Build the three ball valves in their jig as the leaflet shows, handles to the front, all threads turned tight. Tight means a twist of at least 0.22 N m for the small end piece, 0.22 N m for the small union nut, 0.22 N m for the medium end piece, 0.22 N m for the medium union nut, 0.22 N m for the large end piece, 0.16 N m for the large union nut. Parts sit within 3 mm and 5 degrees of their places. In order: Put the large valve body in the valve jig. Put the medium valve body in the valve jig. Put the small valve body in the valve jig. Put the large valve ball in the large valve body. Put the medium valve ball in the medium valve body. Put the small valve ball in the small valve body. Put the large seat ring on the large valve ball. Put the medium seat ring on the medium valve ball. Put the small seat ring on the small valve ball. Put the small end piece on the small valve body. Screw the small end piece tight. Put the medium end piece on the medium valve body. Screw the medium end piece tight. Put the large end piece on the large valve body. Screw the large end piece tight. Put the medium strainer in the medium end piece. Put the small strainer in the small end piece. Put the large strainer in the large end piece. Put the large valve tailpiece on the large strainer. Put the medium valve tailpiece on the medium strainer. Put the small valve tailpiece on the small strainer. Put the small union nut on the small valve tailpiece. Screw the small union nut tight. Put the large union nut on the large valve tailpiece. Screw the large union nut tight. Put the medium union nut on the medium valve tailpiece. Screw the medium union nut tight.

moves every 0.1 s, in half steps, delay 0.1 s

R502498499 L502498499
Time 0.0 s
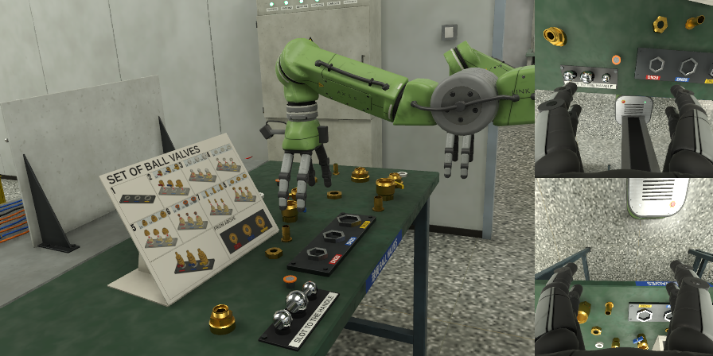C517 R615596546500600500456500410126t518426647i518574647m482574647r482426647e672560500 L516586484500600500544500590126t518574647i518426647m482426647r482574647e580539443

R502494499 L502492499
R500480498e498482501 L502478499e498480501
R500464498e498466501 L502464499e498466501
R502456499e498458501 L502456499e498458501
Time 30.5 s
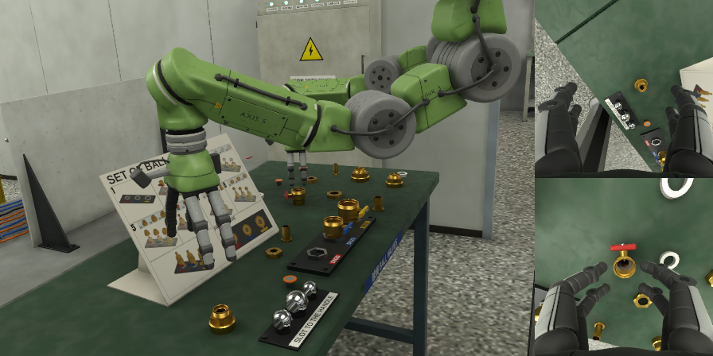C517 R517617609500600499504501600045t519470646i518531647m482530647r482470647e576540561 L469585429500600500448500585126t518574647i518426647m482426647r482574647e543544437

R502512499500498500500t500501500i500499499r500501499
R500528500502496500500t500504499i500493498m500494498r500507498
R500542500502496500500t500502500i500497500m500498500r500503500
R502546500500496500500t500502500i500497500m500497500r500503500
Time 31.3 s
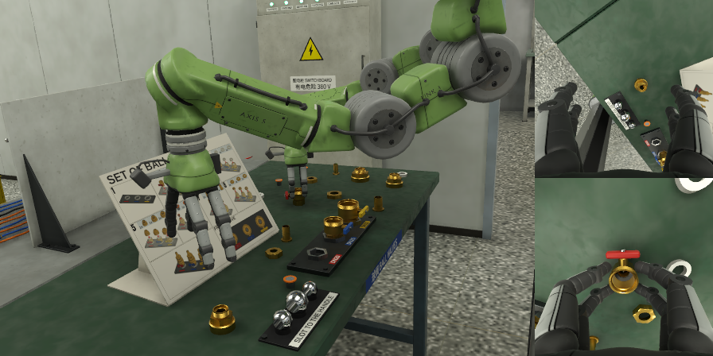C517 R516628609500600500500500600030t519476646i518522645m482522645r482478645e574542563 L469585429500600500448500585126t518574647i518426647m482426647r482574647e543544437

Ri500504501m500504501
Rr500494502
Rt500502500i500498500m500498500r500502500
Rt500508500i500490500m500491500r500508500
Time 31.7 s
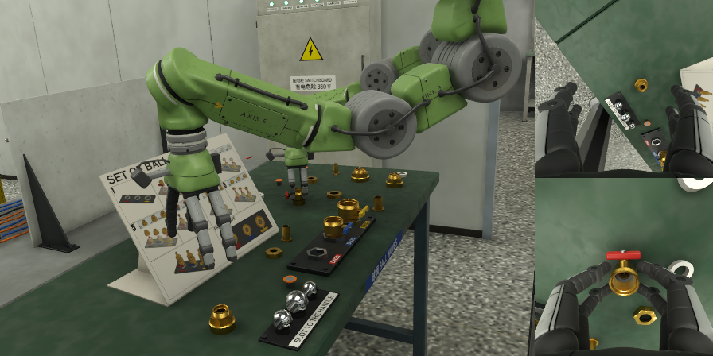C517 R517629609500600500500500600035t519475647i518525646m482525646r482474647e574542563 L469585428500600500448500585126t518574647i518426647m482426647r482574647e543544437

R502498500502498500500t500501500i500498500m500498500r500503499
Rt500506498i500492498m500492498r500510497
R502498499500500500500t500509496i500487495m500486495r500516494
R502498499500502500500t500514495i500481492m500481492r500520492
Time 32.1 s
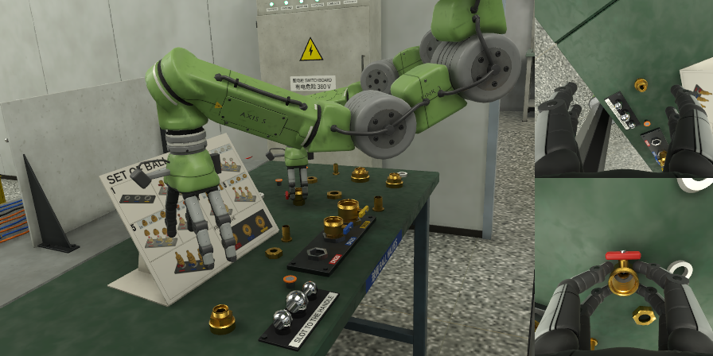C517 R517629609500600500499500600026t519478646i518521646m482521646r482478646e574542563 L469585428500600500448500585126t518574647i518426647m482426647r482574647e543544437

Rt500511496i500483493m500482493
Ri500484494
Rt499505499i500491497m500489497r500513496
R502494499
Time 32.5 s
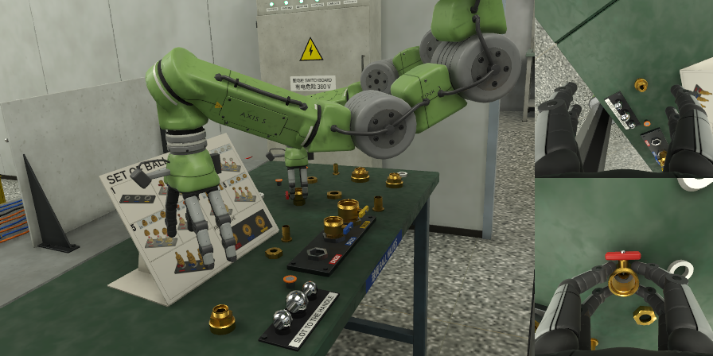C517 R517629609500600500500500600019t519482645i518518645m482519645r482481646e574542563 L469585429500600500448500585126t518574647i518426647m482426647r482574647e543544437

R502492499
R500484500
R501474496500504500500
R495458480500522500500
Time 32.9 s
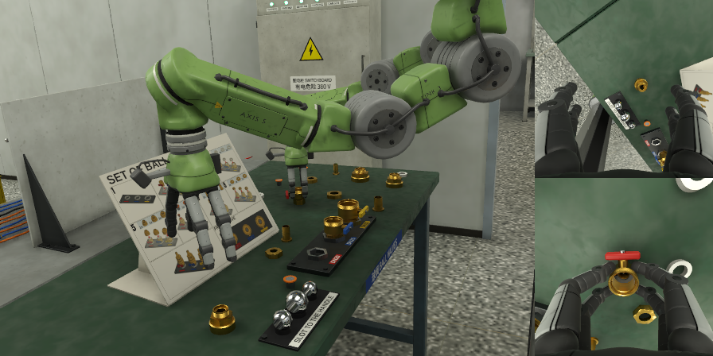C517 R517628609500600500500500600021t519482646i518518645m482519646r482480646e574542562 L469585429500600500448500585126t518574647i518426647m482426647r482574647e543544437

R488446458500546500500t500506497i500489496m500488495r500514495
R483444430500572500500t500508497i500487496m500485495r500516494
R485450405500590500500t500509496i500485494m500484493r500518493
R490462399500598500500t499510496m500483493r500519492
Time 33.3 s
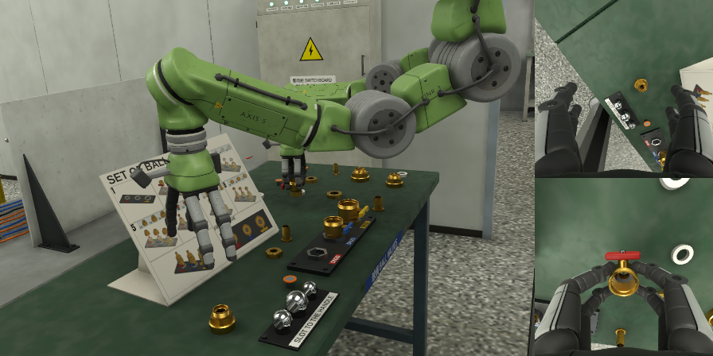C517 R514618601500600501531500595020t519482645i518518645m482519646r482480646e577543556 L469585429500600500448500585126t518574647i518426647m482426647r482574647e543544437

R494474402500600500500i500485494
R497484406498600500500t499507497i500487495m500484494r500519493
R498486411498600500500
R499492413498600500500
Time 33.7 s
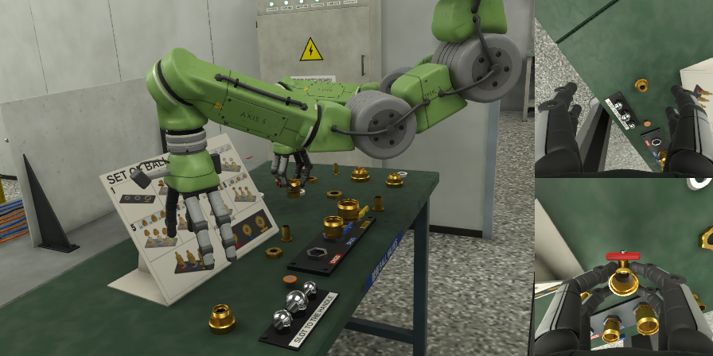C517 R512612580500600501586500551014t519485644i518515644m482520645r482479646e581547546 L469585428500600500448500585126t518574647i518426647m482426647r482574647e543544437

R501494414500600500500t499506498i500490496
R503496414500602500500
R505496415500602500500
R507498415498600500500
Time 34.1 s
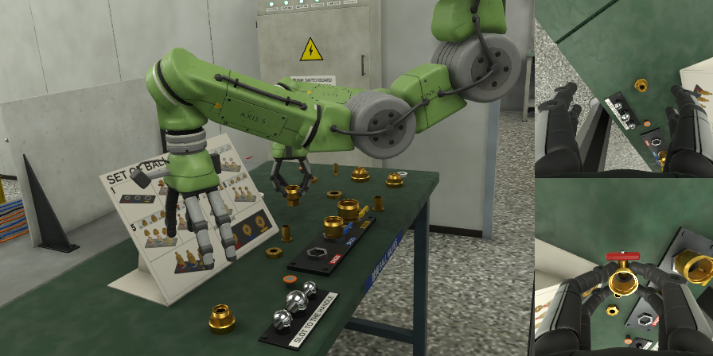C517 R511611562500600501598500480014t519485644i518515644m482520645r482479646e585551538 L469585428500600500448500585126t518574647i518426647m482426647r482574647e543544437

R509502416498600500500
R509504414500602500500e513512474
R512508412500602500500e515510475
R515510409498600500500
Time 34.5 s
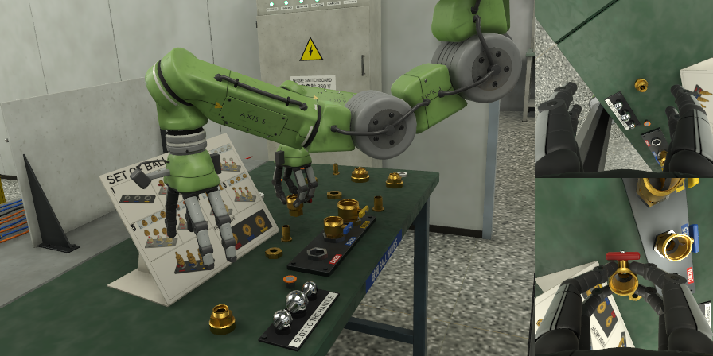C517 R512611543500600501559500419014t519485644i518515644m482520645r482479646e588555532 L469585428500600500448500585126t518574647i518426647m482426647r482574647e542544437

R520514406498600501500
R527520402500598502500
R535528404500594500500
R536528422498574500500t499505498i501490497m501483494r501520492
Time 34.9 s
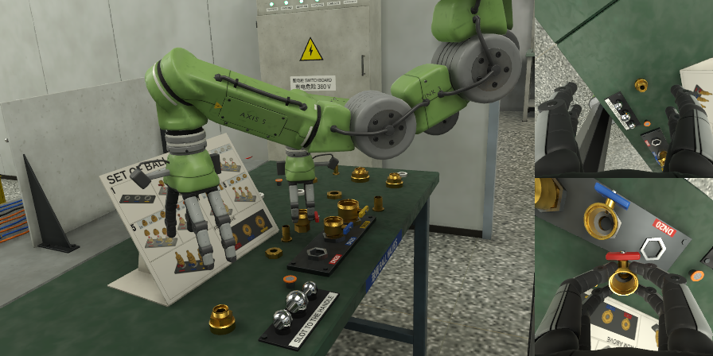C517 R516615523500600500491500400014t519485644i518515644m482520645r482479646e593559527 L469585428500600500448500585126t518574647i518426647m482426647r482574647e542544437

R532524446498552500500
R519514472498528500500
R508504492
Rm501482493
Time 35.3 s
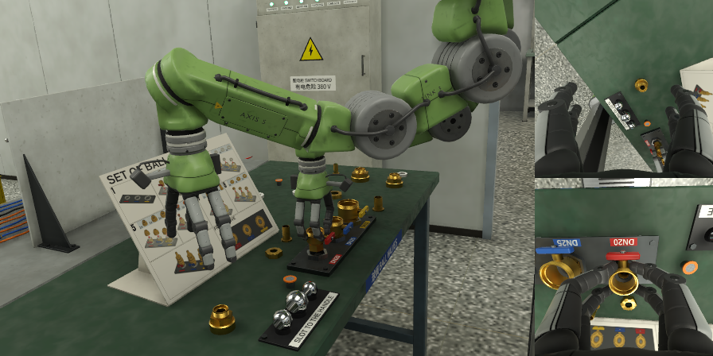C517 R522620510500600500452501412014t519485644i518515645m482520646r482479646e597562524 L469585428500600500448500585126t518574647i518426647m482426647r482574647e542544437

hold
hold
hold
hold
R503498503
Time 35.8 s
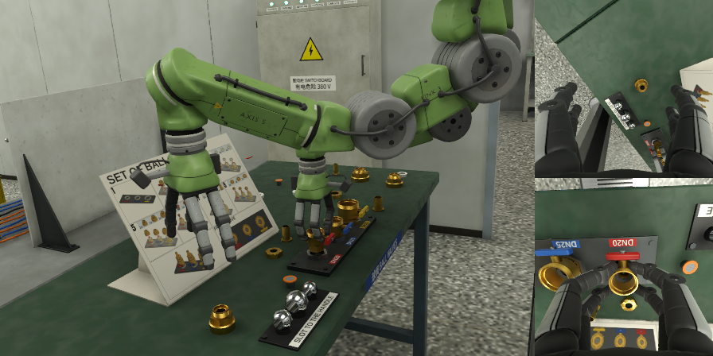C517 R522620510500600500452500412014t519485644i518515645m482520646r482479646e597562524 L469585428500600500448500585126t518574647i518426647m482426647r482574647e542544437

Ri501490496m501482493r501521491
hold
R502496500
hold
R502498500500502502500
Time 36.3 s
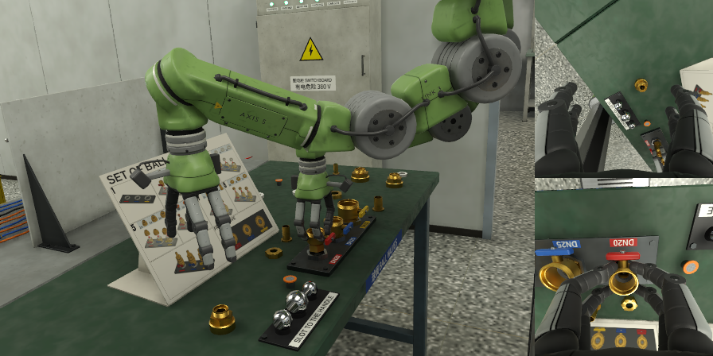C517 R522620511500600500452500412014t519485644i518515645m482520646r482480646e597562524 L469585428500600500448500585126t518574647i518426647m482426647r482574647e542544437

R504504501500506502500
R504508501500508500500
R504508501
R501508502
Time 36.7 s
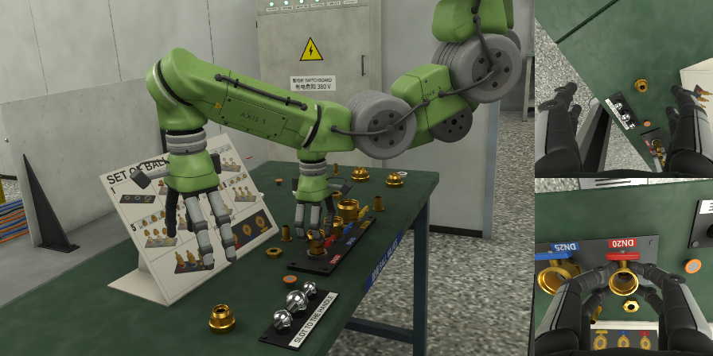C517 R522622511500600500448500414014t519485644i518515645m482520646r482480646e598562525 L469585428500600500448500585126t518574647i518426647m482426647r482574647e542544437

R501508502
R504512501t499504499i501491497m501482493r501521492
R504516501
R503520503500500500500
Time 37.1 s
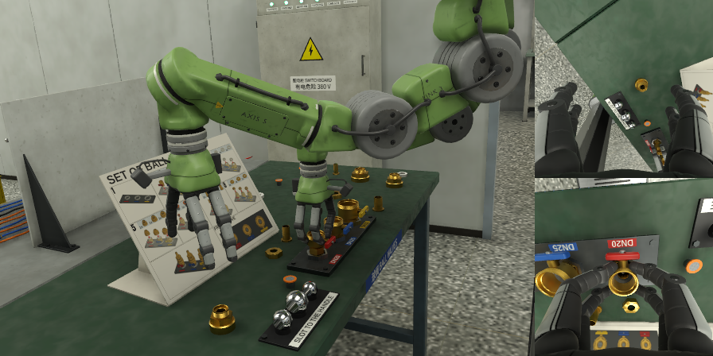C517 R522623510499600500448500414014t519484645i518515645m482519645r482480645e598562524 L469584428500600500448500585126t518574647i518426647m482426647r482574647e542544437

R500498502
R501498502t499507497i500488495m500483494r500519494
hold
hold
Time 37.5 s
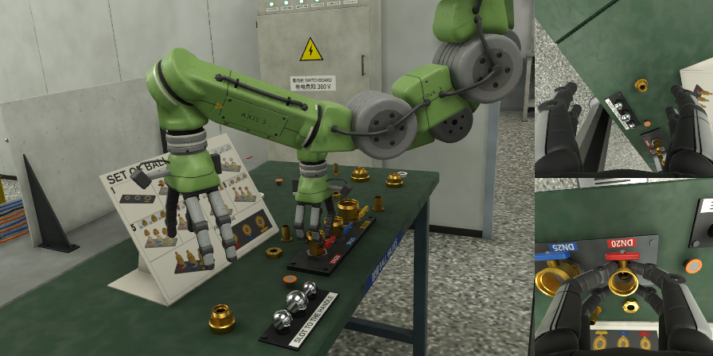C517 R522622510500600500448500414014t519485645i518515644m482520645r482479646e598562524 L469585428500600500448500585126t518574647i518426647m482426647r482574647e542545437

hold
hold
hold
R503500503
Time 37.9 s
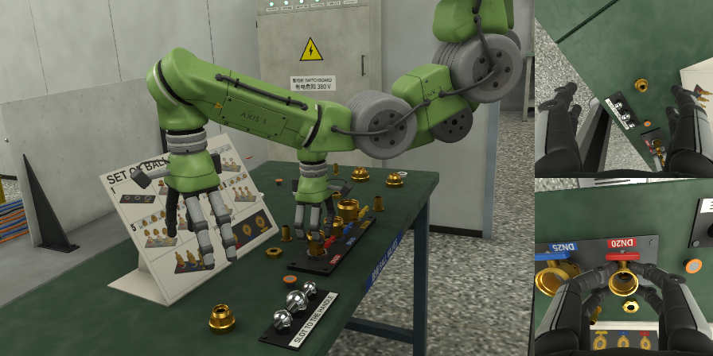C517 R522622510499600500448500414014t519485644i518515644m482520645r482479646e598562524 L469585428500600500448500585126t518574647i518426647m482426647r482574647e542545437

R503496503
R504496501500496498500
R504496499500492498500
R505500497500492500500
R505504497
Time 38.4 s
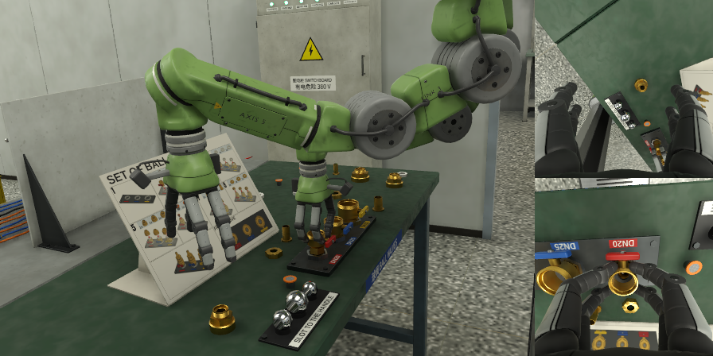C517 R522622511501600500451500413014t519485644i518515644m482520645r482479646e598562524 L469585428500600500448500585126t518574647i518426647m482426647r482574647e542544437

R504506499
R504508501
R504508501
R504508501
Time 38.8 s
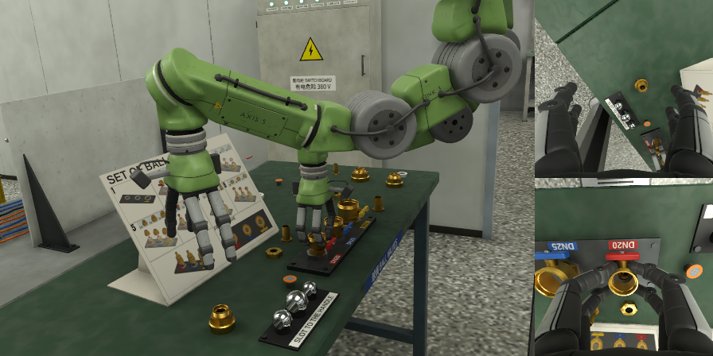C517 R522624510500600500452500412014t519485644i518515644m482520645r482479646e598563524 L469585428500600500448500585126t518574647i518426647m482426647r482574647e542544437

R504508501
R504508501
hold
R504506501
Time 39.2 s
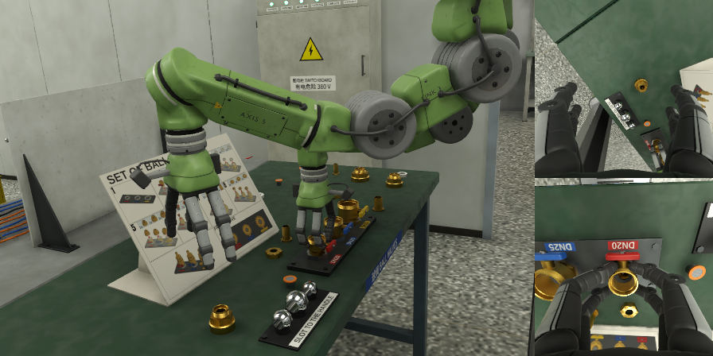C517 R522625510500600500452500412014t519485644i518514644m482519645r482479646e598563524 L469585428500600500448500585126t518574647i518426647m482426647r482574647e542544437

Ri500489496r500520492
hold
R502498500500500500500
hold
hold
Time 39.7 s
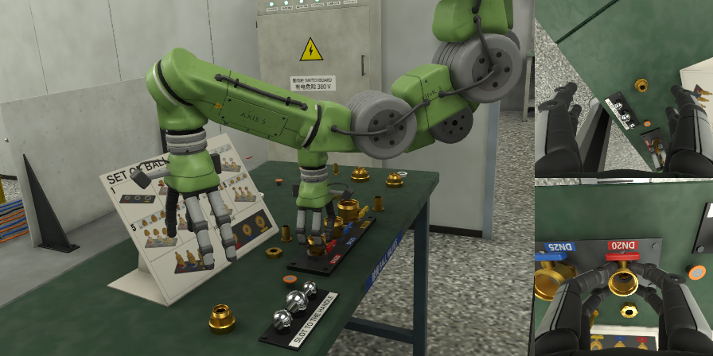C517 R522625510500600500452500412014t519485644i518515644m482520645r482479646e598563524 L469585428500600500448500585126t518574647i518426647m482426647r482574647e542545437

hold
hold
R502498500
hold
R502498500
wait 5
R502500500t500504499i500492498m500488496r500515495
R504504501t500501500i500498499m500496499r500504499
R506506501t500499500i500501500m500501500r500499500
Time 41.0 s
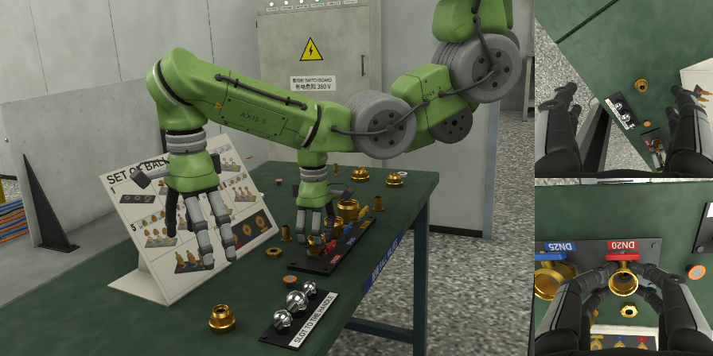C517 R522625510500600500452500412014t519485644i518515645m482520645r482479646e598563524 L469585428500600500448500585126t518574647i518426647m482426647r482574647e542544437

R506508501t500499500i500501500r500499500
Rt500498500i500502500m500502500r500499500
Rt500497500i500502500m500502500r500499500
Rt500496500i500504500m500503500r500497500
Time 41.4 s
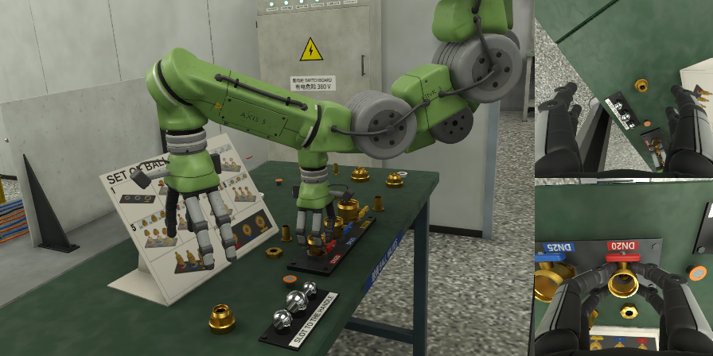C517 R522626510500600500452500412017t519483645i518516645m482522646r482476646e598563524 L469585428500600500448500585126t518574647i518426647m482426647r482574647e542545437

Ri500504500m500503500
Ri500503500
Rt499498501i500504501m500501500r500501500
Rt499496501i500504501r500501500
